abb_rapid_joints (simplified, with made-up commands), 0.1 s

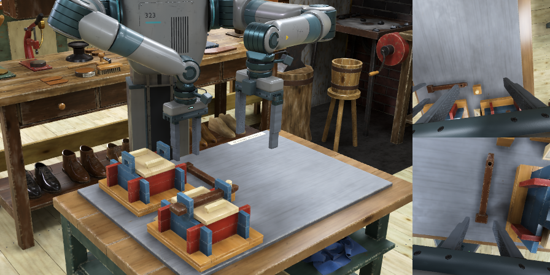R joints 102 14 -119 113 -89 62 73, 492 -15 63, 0 0 -100, 39 -92 0, 60. L joints 94 24 -90 78 93 -92 -11, 702 129 190, 0 0 -100, 91 41 0, 114. Torso joints 711. Base. Camera 1963 -328 740, -89 23 -38, 24 97 1
T_ROB_R: MoveAbsJ [102.5,13.9,-118.7,113.4,-88.6,61.7,72.8], v10, fine, tool0;
T_ROB_R: g_MoveTo 60.0;
T_ROB_L: MoveAbsJ [94.3,24.0,-90.1,78.3,93.3,-92.1,-11.2], v10, fine, tool0;
T_ROB_L: g_MoveTo 114.4;
Set_torso [710.8];
Set_base [0.0,0.0,0.0];

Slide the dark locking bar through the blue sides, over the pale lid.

T_ROB_R: MoveAbsJ [101.5,13.7,-119.3,113.1,-89.8,61.2,73.3], v40, fine, tool0;
Set_base [0.2,0.1,0.0];
